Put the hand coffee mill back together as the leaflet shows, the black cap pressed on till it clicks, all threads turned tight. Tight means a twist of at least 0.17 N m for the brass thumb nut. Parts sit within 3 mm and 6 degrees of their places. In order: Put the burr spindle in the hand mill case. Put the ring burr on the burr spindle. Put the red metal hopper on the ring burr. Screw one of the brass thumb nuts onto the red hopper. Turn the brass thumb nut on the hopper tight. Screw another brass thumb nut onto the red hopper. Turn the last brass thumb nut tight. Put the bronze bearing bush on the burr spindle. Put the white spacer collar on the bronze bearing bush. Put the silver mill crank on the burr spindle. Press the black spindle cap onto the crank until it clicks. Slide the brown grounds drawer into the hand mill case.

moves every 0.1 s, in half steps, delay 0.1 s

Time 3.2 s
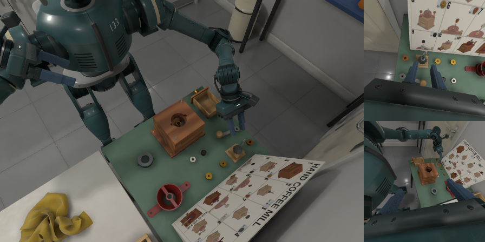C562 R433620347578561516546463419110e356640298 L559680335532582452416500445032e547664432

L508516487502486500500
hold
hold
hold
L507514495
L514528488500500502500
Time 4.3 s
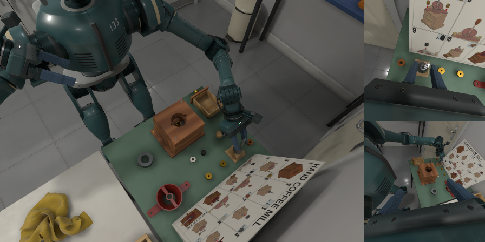C562 R433620347578561516546463419110e356640298 L565692328535583456422500438032e544668424

hold
hold
L500498502500498500468
hold
L500500500
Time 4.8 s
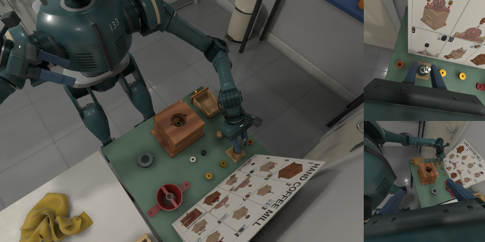C562 R433620347578561516546463419110e356640298 L566694327535583456422500438032e543669423

hold
hold
hold
hold
hold
R512508488502506502466 L500478500
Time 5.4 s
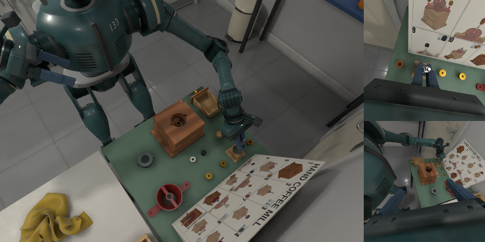C562 R433620347578561517546463419110e356640298 L566694327535583456422500437009e543669423

R527516472503512505500 L500458500
R545530455504518509500 L494444501
R559548444506526511500 L481440505
R568568441508534514500 L457434514
R571582444510538514500 L433434522
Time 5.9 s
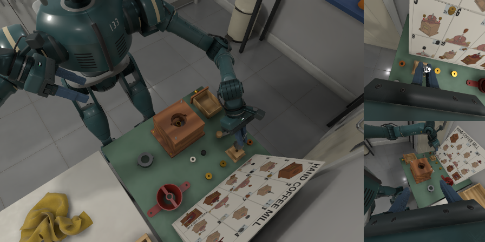C562 R444628336575566507534470411076e359641297 L563682328535583456422500437009e545665422

R568594451510540514500 L412438527
R560602458512540512500 L400440526
R555608467512540510500 L393444527e513458486
R549612474512540510500 L393450531e520428489
R544614482512536510500 L392458535e519418487
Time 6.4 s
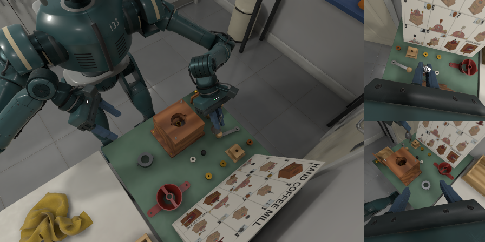C562 R461655325566575490503484401076e369650296 L537666336535582456422500437009e546659419

R539616485513534508500 L390466537e512418480
R535620488513534506500 L397478538e504422476
R532620494513532504500 L410490536e500428478
R529612495511528504500 L436502529e499446484
R525598496509524504500 L460514519e497468491
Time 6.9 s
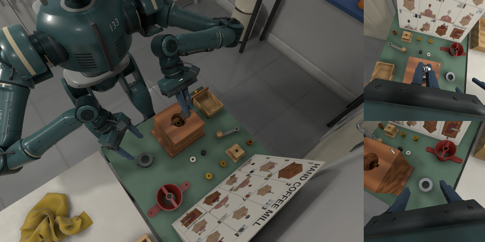C562 R471686321556581482474496404076e377666300 L511660346535582456422500438009e549638414

R519572495508518501500 L480532509e502484502
R513548496504512501500 L493544503e501504504
R507524497502506500500 L500544500e501518506
L500538500
L498520500
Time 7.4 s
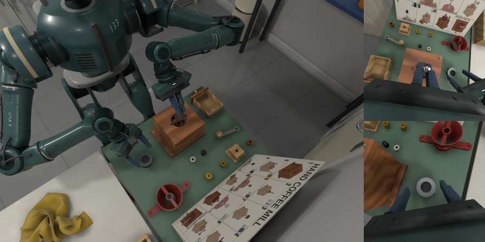C562 R475701320552583479462501408076e380675304 L508669348535583456422500437009e549636414

hold
L500500502
hold
hold
L500502500
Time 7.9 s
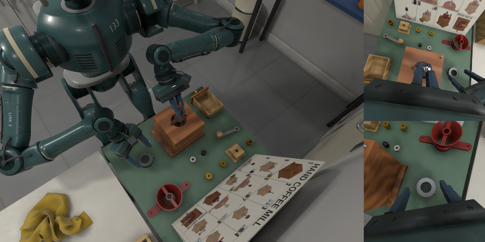C562 R475700320552583479462501407076e380675304 L508671348535583456422500437009e549637415

L500506502498498498500
L500510502
L500510500
L500510500
L500510500
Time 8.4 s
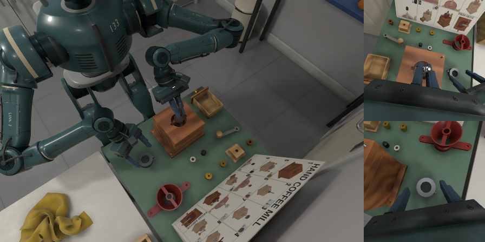C562 R475700320552583479462501407076e380675304 L508673348536582456422500437009e549638414

L500510500
L500510500
L500510502
L500510500500500500500
L500510500
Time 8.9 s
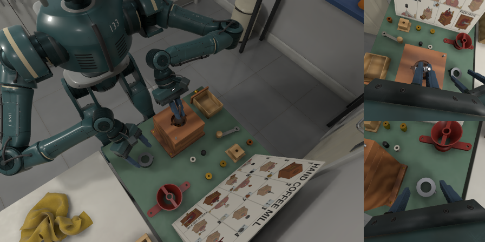C562 R475700320552583479462501407076e380675304 L508676348536582456422500437009e549640415

L500510500
L500510500
L500510500
L500508500
L500508500
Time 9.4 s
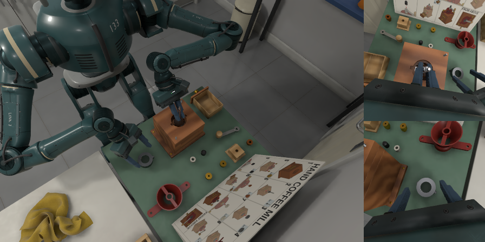C562 R475700320552583479462501407076e380675304 L508679348535583456422500437009e549642415

hold
hold
L500500500
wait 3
R503516496 L500500500500500500511
R505532495502498498500
